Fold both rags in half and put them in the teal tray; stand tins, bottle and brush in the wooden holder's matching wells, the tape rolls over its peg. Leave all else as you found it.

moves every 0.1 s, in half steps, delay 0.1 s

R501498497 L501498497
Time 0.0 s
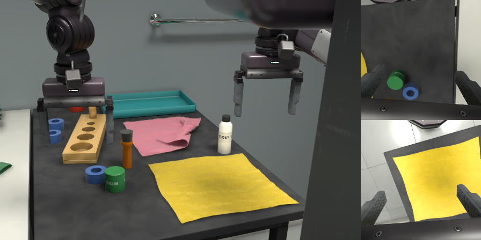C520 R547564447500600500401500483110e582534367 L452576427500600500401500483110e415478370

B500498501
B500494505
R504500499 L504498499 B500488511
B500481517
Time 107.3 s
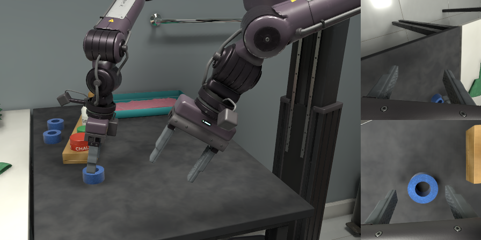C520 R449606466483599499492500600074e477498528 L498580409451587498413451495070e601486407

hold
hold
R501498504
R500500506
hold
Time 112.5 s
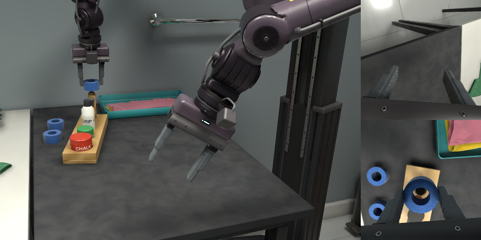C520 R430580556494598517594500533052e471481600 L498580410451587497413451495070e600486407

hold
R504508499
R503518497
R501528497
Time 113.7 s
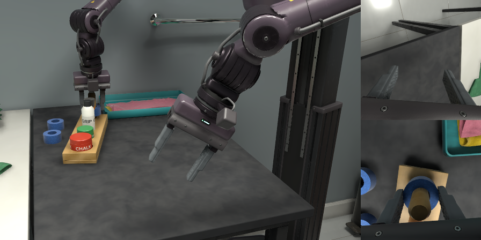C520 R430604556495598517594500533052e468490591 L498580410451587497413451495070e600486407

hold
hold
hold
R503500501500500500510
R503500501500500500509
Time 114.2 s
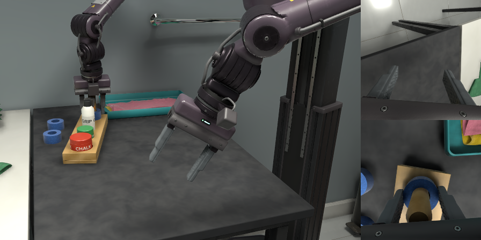C520 R430605556494598517594500533052e468490591 L498579410451587497413451495070e600486407

hold
hold
hold
R502498499
R502494499
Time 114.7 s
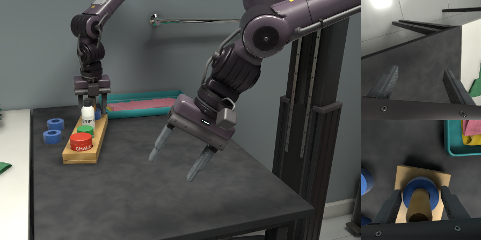C520 R430606556494598517594500533061e468490591 L498580410451587497413451495070e600486407

R502480499
R503464501
R502440499
R501420497500496500500
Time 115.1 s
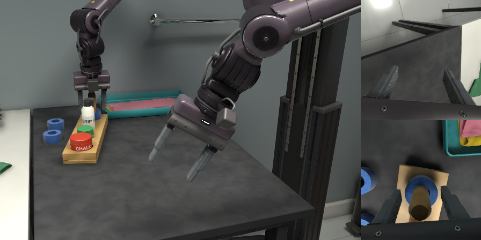C520 R429598555494598516594500533061e469487594 L498580410451587497413451495070e600486407

R492416488503486501500
R479424475507472502514
R464446457510456505500
R454472444511442507500
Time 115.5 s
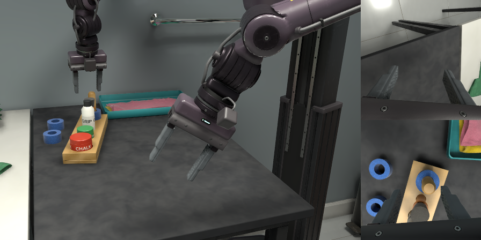C520 R425583550488598518586500552065e468482593 L498579410451587497413451495070e600486407

R447498438511436509500e478500436
R447516436512436511500e481506431
R452530440508448510500e486514435
R460544450505462509500
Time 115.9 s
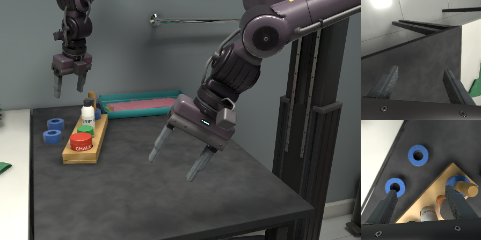C520 R413586536474595518554499584075e464483580 L498580409451587497413451495070e600486407

R470554462502476506500
R477558470501488502500
R481558475499496503500
R486554477
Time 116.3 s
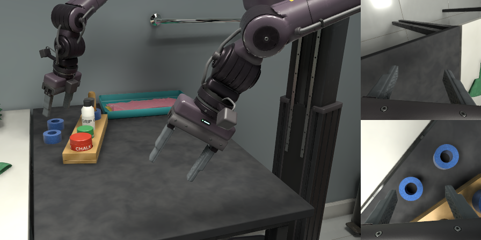C520 R406598528470594515543499590075e464490568 L498580410451587497413451495070e600486407

R490546482
R494534487
R498516494
hold
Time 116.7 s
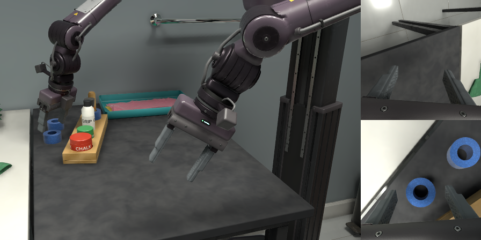C520 R404606525469594515544500590075e466496561 L498580409451587497413451495070e601486407

hold
hold
R503498501
R503506501
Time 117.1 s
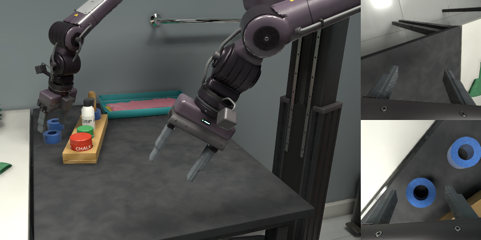C520 R404606525469594515544500590075e466496561 L498579410451587497413451495070e601486407

R503520503
R503528503
R503530503
R503522501
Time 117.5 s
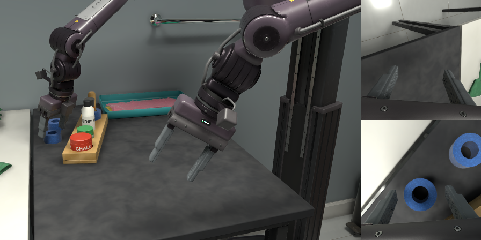C520 R404612526469594515544500590075e468500558 L498580409451587497413451495070e601486407

R503508501500500500500
hold
R503496503
R503498503500500500473
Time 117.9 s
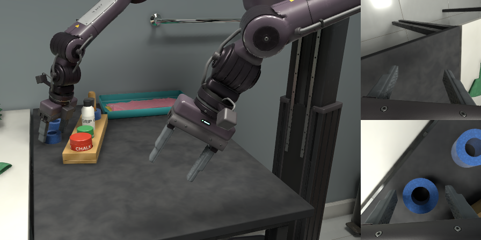C520 R404613525469594515544500590075e468501556 L498580409451587497413451495070e601486407

hold
hold
hold
hold
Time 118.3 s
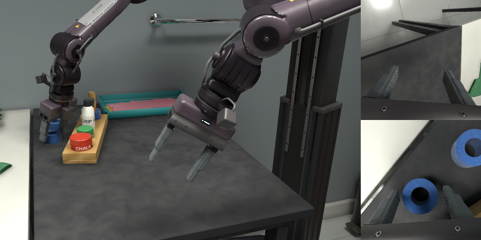C520 R404614526469594515544500590060e468501556 L498580409451587497413451495070e601486407

hold
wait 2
R503488501500500500493
R503472501500500500504
R503448501
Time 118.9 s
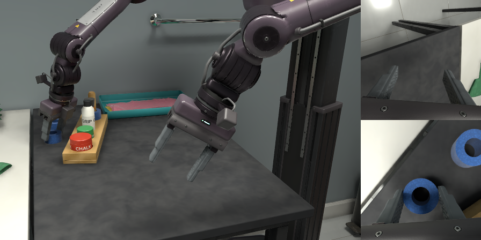C520 R404612526469594515544500590052e467500558 L498580409451587497413451495070e601486407

R505426503
R510410509500504500500
R517406520500508500500e486446545
R530412534500516500500e491450549
